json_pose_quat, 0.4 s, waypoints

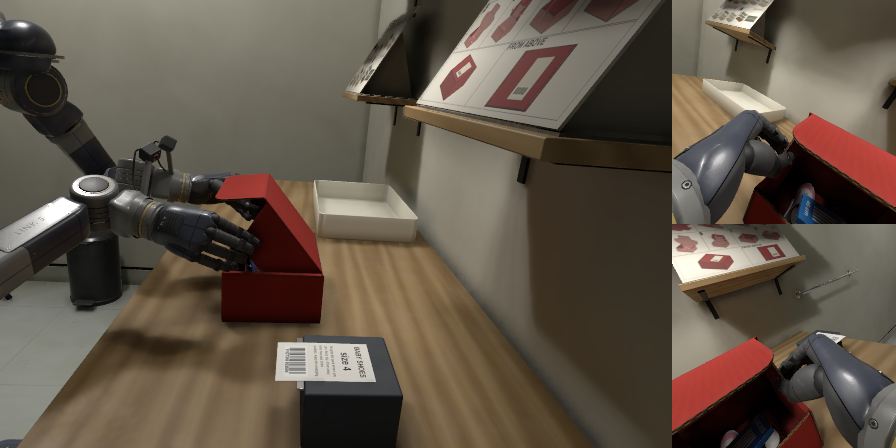R 537 -73 942, 81 38 -44, 52 -81 27, 0, tips 16 38 124, 18 55 127, 4 50 124, -12 46 120, -28 49 109. L 533 129 942, 83 -34 -44, -48 -83 -27, 0, tips 17 -40 124, 19 -57 126, 5 -52 125, -12 -47 120, -27 -49 109. Base. Camera 599 -745 1193, 11 95 -30, 99 -9 9
{"right": {"position": [0.537, -0.073, 0.942], "rotation": [0.034, -0.793, -0.305, -0.527], "gripper": 0.000, "thumb": [0.016, 0.038, 0.124], "index": [0.018, 0.055, 0.127], "middle": [0.004, 0.050, 0.124], "ring": [-0.012, 0.046, 0.120], "little": [-0.028, 0.049, 0.109]}, "left": {"position": [0.533, 0.129, 0.942], "rotation": [0.022, 0.798, -0.289, 0.528], "gripper": 0.000, "thumb": [0.017, -0.040, 0.124], "index": [0.019, -0.057, 0.126], "middle": [0.005, -0.052, 0.125], "ring": [-0.012, -0.047, 0.120], "little": [-0.027, -0.049, 0.109]}, "base": [0.000, 0.000, 0.000]}

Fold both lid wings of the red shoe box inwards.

{"right": {"position": [0.531, -0.074, 0.914], "rotation": [0.024, -0.765, -0.315, -0.562], "thumb": [0.014, 0.059, 0.115], "index": [0.019, 0.037, 0.119], "middle": [0.004, 0.046, 0.123]}, "left": {"position": [0.527, 0.129, 0.913], "rotation": [0.011, 0.771, -0.299, 0.561], "thumb": [0.014, -0.059, 0.116], "index": [0.020, -0.038, 0.119], "middle": [0.004, -0.048, 0.123], "ring": [-0.012, -0.046, 0.121]}}
